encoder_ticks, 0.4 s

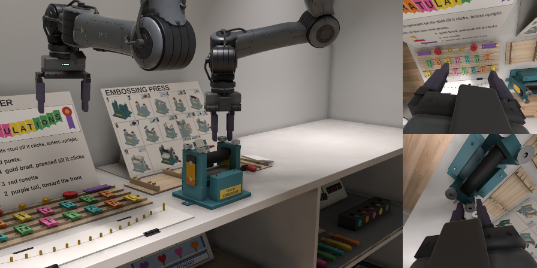R joints 8 32 -57 107 -76 -65 -8, 217 -129 153, 0 0 -100, 62 78 0, 31. L joints -9 0 1 112 -2 -97 -15, 400 246 253, 10 0 -99, -29 -96 -3, 94. Torso joints 786. Base. Camera -635 790 413, 70 -69 -20, -70 -71 1
2143,2414,1405,3260,1186,1307,1957,31,1949,2044,2055,3320,2021,943,1875,94,786,0,0,2048

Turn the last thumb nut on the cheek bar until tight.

2264,2448,1248,3266,1225,1375,1463,31,1949,2043,2056,3320,2020,942,1875,94,786,0,0,2048
